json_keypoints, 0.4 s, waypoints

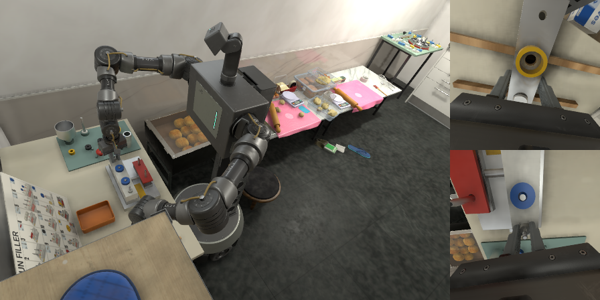R 511 -134 95, 0 0 -100, 98 18 0, 18. L 533 312 20, 0 0 -100, 97 24 0, 52. Base. Camera 684 779 1118, -48 -52 -71, -83 53 17
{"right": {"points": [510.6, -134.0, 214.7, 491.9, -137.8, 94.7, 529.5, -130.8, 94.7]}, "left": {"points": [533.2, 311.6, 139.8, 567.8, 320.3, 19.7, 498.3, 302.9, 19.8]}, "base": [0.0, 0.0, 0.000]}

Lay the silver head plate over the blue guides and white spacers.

{"right": {"points": [510.4, -133.9, 214.7, 481.1, -139.6, 94.7, 540.3, -128.7, 94.8]}, "left": {"points": [533.4, 311.8, 138.6, 563.1, 319.2, 18.5, 503.4, 304.2, 18.6]}, "base": [0.2, 0.0, 0.000]}
